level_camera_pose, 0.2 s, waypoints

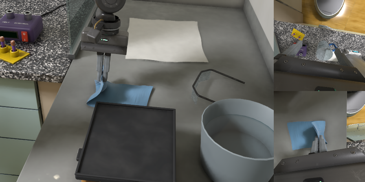R -64 497 735, -6 98 -17, -100 -6 3, 3. L -545 286 880, 0 100 0, -99 0 16, 110. Camera 557, 3 59 81, 100 -5 0
R484624434494598483400494503003 L364571470500600500401500516110

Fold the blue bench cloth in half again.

R484624434493598483401494509000
